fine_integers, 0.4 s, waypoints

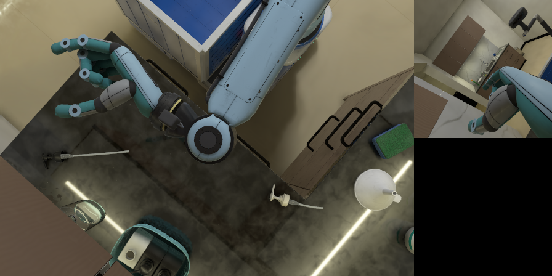R 81 -570 491, -68 -73 -4, -73 68 -7, 58, tips 18 3 148, 18 104 149, 7 52 88, -12 48 78, -25 46 71. Camera 344 -517 1161, -3 4 -100, 75 66 0
8128,-57002,49085,6081,-15338,6850,5750,1823,277,14818,1803,10448,14925,716,5167,8813,-1193,4762,7846,-2522,4641,7080

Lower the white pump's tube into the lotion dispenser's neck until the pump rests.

12526,-63045,35143,10998,-15186,9062,4618,1828,1285,14822,1802,9794,14925,712,5157,8881,-1197,4762,7917,-2512,4616,7109
